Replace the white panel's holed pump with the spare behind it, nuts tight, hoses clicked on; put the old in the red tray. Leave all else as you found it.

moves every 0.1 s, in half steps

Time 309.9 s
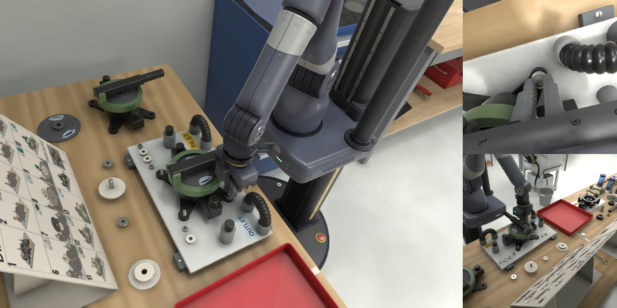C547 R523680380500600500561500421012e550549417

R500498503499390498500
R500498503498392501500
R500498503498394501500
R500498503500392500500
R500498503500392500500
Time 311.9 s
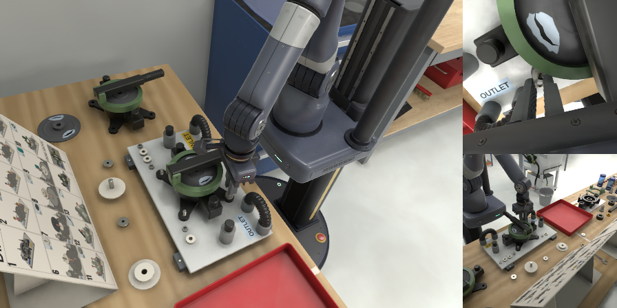C547 R523674380500600500465500594012e552548420

R497434493500508500500
R490450475500526500500
R484474454500548500500
R474492429502570499500
R466498409500586500500
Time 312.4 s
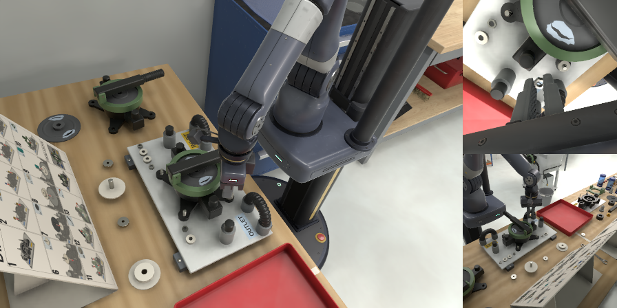C547 R520665370500600500499500600012e553547420

R464500401500592500500
R465500402500594500500
R466500407500592500500
R468502415498584501500
R477516436498564501500
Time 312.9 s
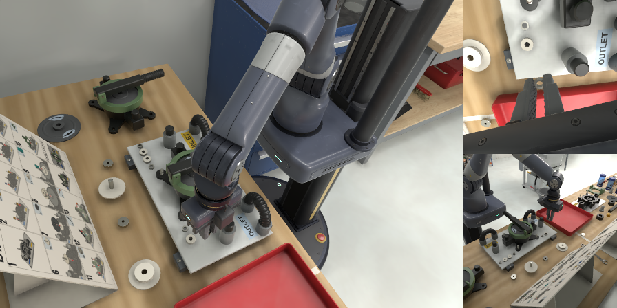C547 R509666341500600501579500561012e546558403

R486534460497540500500
R493560482497520500500
R497580497
R500570503500502500500
R500546503
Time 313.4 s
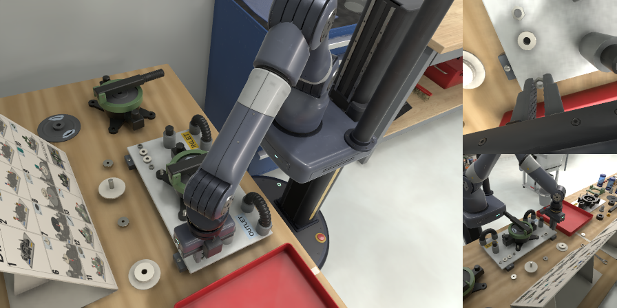C547 R508683337501600500587499550012e540568394

R500524503
R501512504
R500504503
R500500503500500500516
R500500503
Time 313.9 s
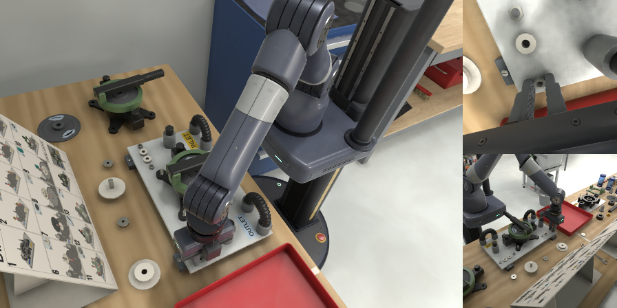C547 R508686338501600500587499550021e539570392

hold
hold
hold
hold
R501484502
R501464502
